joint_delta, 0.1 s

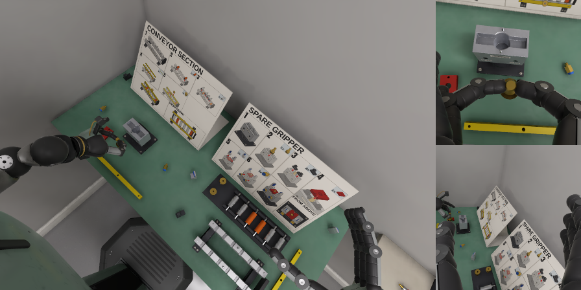R joints -15 45 46 130 -66 37 136, 415 -261 496, 43 90 -7, 87 -39 29, 126, tips 0 -75 145, 23 74 147, 0 74 147, -23 74 147. L joints -46 14 14 138 -25 -49 122, 351 297 134, 64 -1 -77, -1 -100 0, 7, tips 0 16 129, 23 -82 143, 0 -9 131, -23 -82 143. Torso joints 923. Base. Camera 283 -101 888, 35 16 -92, 64 -76 11

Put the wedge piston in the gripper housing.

R499500500499500501498500 L549419442514680406350493t500491495i500502501m500514491r500502501 T501 B500500500
